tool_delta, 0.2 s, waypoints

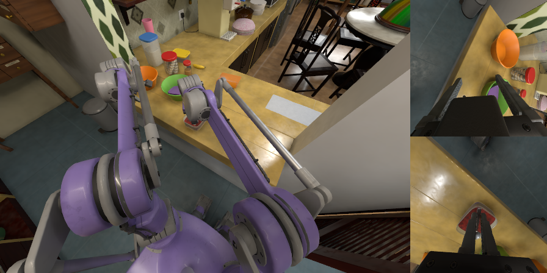R -52 538 422, -1 98 18, -100 0 -4, 9. L -330 468 552, -16 82 55, 0 -56 83, 80. Camera 639, 0 85 52, 100 0 0

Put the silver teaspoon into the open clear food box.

R497501509500515500491 L500500501
